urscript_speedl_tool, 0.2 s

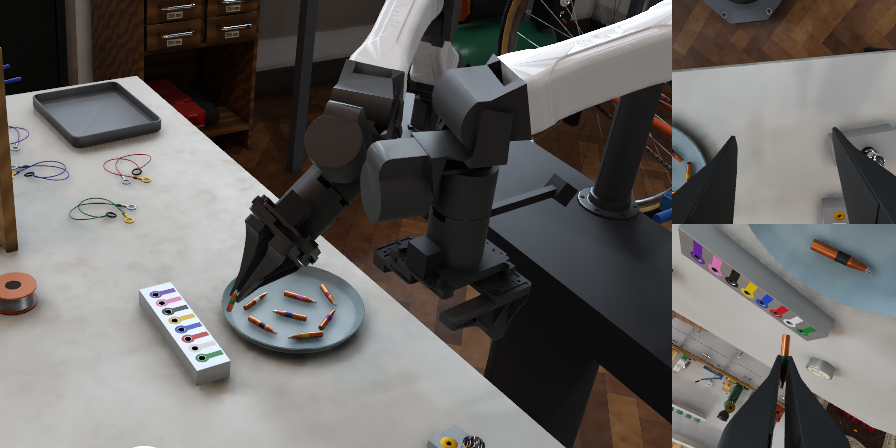R -40 607 838, -63 63 -45, 76 38 -52, 5. L 206 573 795, 4 100 5, 58 1 -81, 75. Camera 686, 6 52 85, 99 -11 0

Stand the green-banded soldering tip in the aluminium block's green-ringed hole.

speedl(in_tool([-0.056, 0.023, 0.083, 0.04, -0.28, 1.39]), a=5) # right
rq_move(255) # right
speedl(in_tool([0.000, 0.000, 0.000, 0.00, 0.00, 0.00]), a=5) # left
rq_move(0) # left
